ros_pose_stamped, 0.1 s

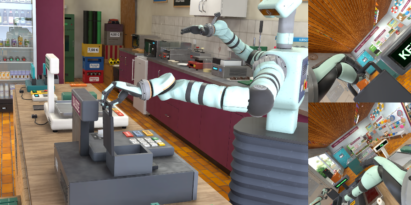R 426 -92 532, -16 98 -12, 99 15 -5, 81, tips 13 -10 103, 18 89 104, 3 90 105. L 415 691 322, 51 49 -70, -50 -49 -71, 0, tips 12 -34 103, 17 -42 104, 4 -41 103. Camera -237 1742 595, 41 -89 -21, -90 -43 4
right_pose: {position: {x: 0.4255, y: -0.0923, z: 0.5316}, orientation: {x: -0.499, y: -0.559, z: -0.417, w: 0.514}}
right_gripper: {position: 0.0806}
right_thumb: {thumb_x: 0.0126, thumb_y: -0.0103, thumb_z: 0.1033}
right_index: {index_x: 0.0178, index_y: 0.0890, index_z: 0.1043}
right_middle: {middle_x: 0.0034, middle_y: 0.0896, middle_z: 0.1053}
left_pose: {position: {x: 0.4147, y: 0.6915, z: 0.3222}, orientation: {x: -0.850, y: 0.357, z: -0.152, w: 0.355}}
left_gripper: {position: 0.0000}
left_thumb: {thumb_x: 0.0122, thumb_y: -0.0343, thumb_z: 0.1032}
left_index: {index_x: 0.0171, index_y: -0.0416, index_z: 0.1043}
left_middle: {middle_x: 0.0036, middle_y: -0.0414, middle_z: 0.1029}

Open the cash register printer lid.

right_pose: {position: {x: 0.4248, y: -0.0930, z: 0.5317}, orientation: {x: -0.499, y: -0.559, z: -0.417, w: 0.515}}
left_pose: {position: {x: 0.4166, y: 0.6929, z: 0.3243}, orientation: {x: -0.850, y: 0.357, z: -0.153, w: 0.356}}
left_thumb: {thumb_x: 0.0141, thumb_y: -0.0451, thumb_z: 0.0994}
left_index: {index_x: 0.0167, index_y: -0.0341, index_z: 0.1008}
left_middle: {middle_x: 0.0036, middle_y: -0.0411, middle_z: 0.1029}
